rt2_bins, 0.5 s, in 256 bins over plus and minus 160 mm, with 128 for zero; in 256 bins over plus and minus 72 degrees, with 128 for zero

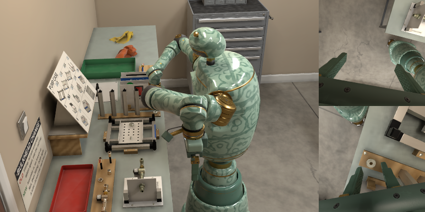R 324 -326 61, 1 0 -100, 83 55 1, 42. L 228 579 386, 0 0 -100, 0 -100 0, 110. Base. Camera 361 1513 1187, -3 -85 -52, -100 5 -3

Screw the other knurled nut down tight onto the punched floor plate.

0 127 126 101 128 128 128 158 128 128 128 128 128 128 0 128 128 128
